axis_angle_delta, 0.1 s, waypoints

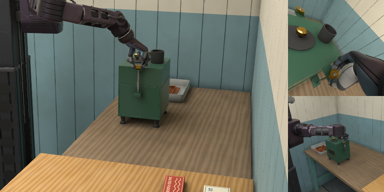R 472 -256 268, 0 0 -100, 97 25 0, 23, tips 10 20 104, 21 54 105, 5 57 105, -8 36 47, -18 35 43. Base. Camera 513 -1968 683, -1 95 -30, 100 2 3

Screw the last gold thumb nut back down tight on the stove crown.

position: 0.1 -0.1 -0.1; rotation: 0.40 0.53 -0.75 0.5; gripper: 4.0; thumb: 0.2 -1.0 0.0; index: 0.0 1.2 0.0; middle: 0.0 1.1 0.0; ring: 0.0 -0.2 0.2; little: 0.0 0.0 0.2
